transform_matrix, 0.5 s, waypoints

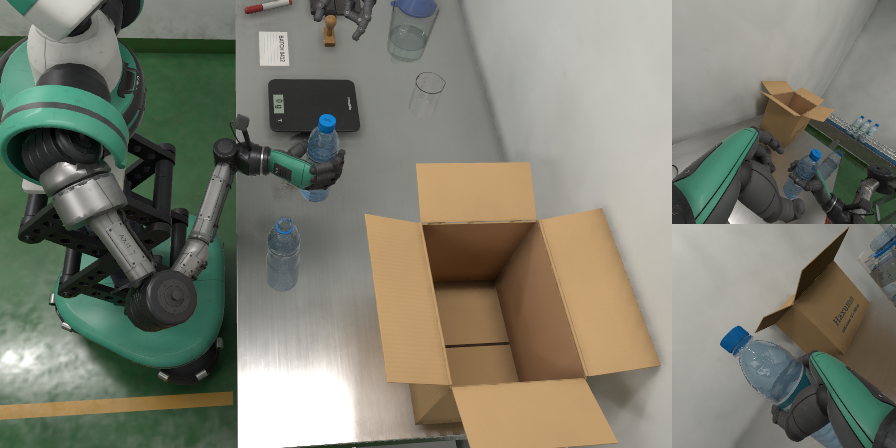R 505 -110 165, 87 49 -6, 49 -87 6, 15, tips 16 29 121, 22 62 122, 4 56 120, -12 63 120, -27 76 108. L 507 55 345, -49 -69 -53, -81 58 0, 47, tips 15 -5 124, 15 -89 125, 6 -43 74, -10 -40 66, -21 -39 59. Camera 341 -859 1126, 13 51 -85, 99 -9 10
right matrix: 0.019 0.495 0.869 0.505 0.082 -0.867 0.492 -0.110 0.996 0.062 -0.057 0.165; gripper: 0.015; thumb: 0.016 0.029 0.121; index: 0.022 0.062 0.122; middle: 0.004 0.056 0.120; ring: -0.012 0.063 0.120; little: -0.027 0.076 0.108
left matrix: -0.311 -0.812 -0.494 0.507 -0.432 0.584 -0.688 0.055 0.847 0.000 -0.532 0.345; gripper: 0.047; thumb: 0.015 -0.005 0.124; index: 0.015 -0.089 0.125; middle: 0.006 -0.043 0.074; ring: -0.010 -0.040 0.066; little: -0.021 -0.039 0.059

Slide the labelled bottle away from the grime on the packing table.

right matrix: 0.058 -0.119 0.991 0.517 0.056 -0.991 -0.122 -0.199 0.997 0.062 -0.050 0.162; gripper: 0.000; thumb: 0.020 0.072 0.099; index: 0.020 0.043 0.116; middle: 0.005 0.056 0.120; ring: -0.012 0.064 0.121; little: -0.026 0.071 0.108
left matrix: -0.312 -0.811 -0.496 0.507 -0.431 0.586 -0.687 0.055 0.847 0.000 -0.532 0.345; index: 0.015 -0.090 0.125; little: -0.022 -0.039 0.059
